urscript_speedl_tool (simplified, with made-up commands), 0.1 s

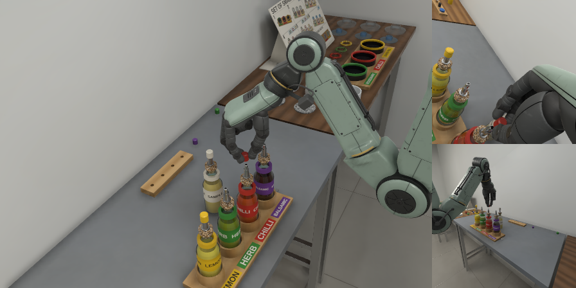R 31 571 740, 0 100 0, -100 0 2, 6, tips 20 44 149, 32 69 150, 8 69 150, -13 51 67. Base. Camera 810, -4 59 81, 100 6 0

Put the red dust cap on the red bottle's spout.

speedl(in_tool([0.009, -0.007, 0.021, 0.00, 0.00, 0.00]), a=5)
rq_move(255)
set_thumb([0.000, 0.000, 0.000])
set_index([0.000, 0.000, 0.000])
set_middle([0.000, 0.000, 0.000])
set_ring([0.000, 0.000, 0.000])
set_base([0.000, 0.000, 0.00])
